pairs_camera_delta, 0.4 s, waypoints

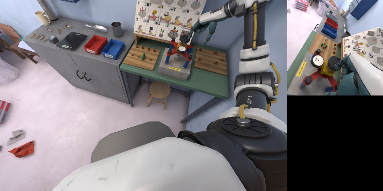R 285 -299 528, -2 46 89, -84 -49 24, 43, tips 15 7 125, 14 87 125, 6 43 74, -10 40 66, -22 39 60. Base. Camera 1384, 2 -46 -89

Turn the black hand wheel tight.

position x=-25 y=+11 z=-6 rotation rx=-0.1 ry=-0.2 rz=+0.0 grip=-2 thumb thumb_x=+0 thumb_y=+0 thumb_z=+0 index index_x=+1 index_y=-3 index_z=+1 middle middle_x=+0 middle_y=+0 middle_z=+0 ring ring_x=+0 ring_y=+0 ring_z=+0 little little_x=+0 little_y=+0 little_z=+0 | base forward=+0 left=+0 turn_left=+0.0
